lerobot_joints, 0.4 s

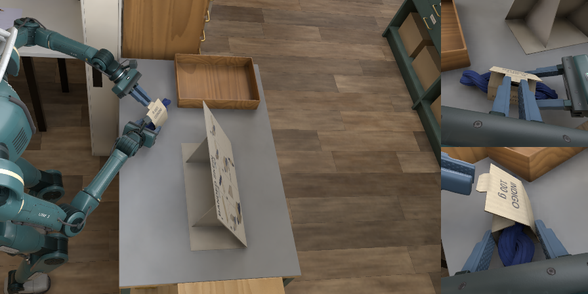R joints 32 1 -47 80 -147 42 -10, 540 139 29, 51 70 -50, 81 -58 1, 60. L joints 26 55 -36 111 -120 38 -1, 532 200 100, 67 -52 -53, -62 -79 0, 13. Torso joints 371. Base. Camera 291 -816 1448, 29 48 -83, 95 -24 19
{"right_j1.pos": 32.2, "right_j2.pos": 1.1, "right_j3.pos": -47.4, "right_j4.pos": 80.3, "right_j5.pos": -147.2, "right_j6.pos": 42.2, "right_j7.pos": -10.4, "right_grip.pos": 55, "left_j1.pos": 25.7, "left_j2.pos": 55.4, "left_j3.pos": -35.5, "left_j4.pos": 111.3, "left_j5.pos": -120.3, "left_j6.pos": 38.3, "left_j7.pos": -0.6, "left_grip.pos": 12, "t1.pos": 371.0, "forward.pos": 0.0, "left.pos": 0.0, "turn_left.pos": 0.0}

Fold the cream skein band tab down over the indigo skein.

{"right_j1.pos": 32.2, "right_j2.pos": 1.1, "right_j3.pos": -47.4, "right_j4.pos": 80.3, "right_j5.pos": -147.2, "right_j6.pos": 42.2, "right_j7.pos": -10.4, "right_grip.pos": 48, "left_j1.pos": 28.3, "left_j2.pos": 50.9, "left_j3.pos": -36.4, "left_j4.pos": 108.3, "left_j5.pos": -122.2, "left_j6.pos": 38.6, "left_j7.pos": -1.1, "left_grip.pos": 12, "t1.pos": 371.0, "forward.pos": 0.0, "left.pos": 0.0, "turn_left.pos": 0.0}
